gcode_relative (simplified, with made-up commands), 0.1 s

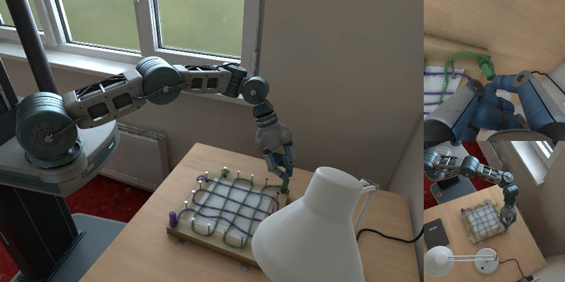R 720 135 98, 45 -25 -86, 75 -42 51, 0, tips 0 24 125, 9 0 157, 0 -17 91, -9 0 157. Base. Camera 670 -543 665, -21 79 -57, 97 25 0

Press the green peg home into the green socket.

G91 G1 X0.0 Y-0.2 Z-2.0
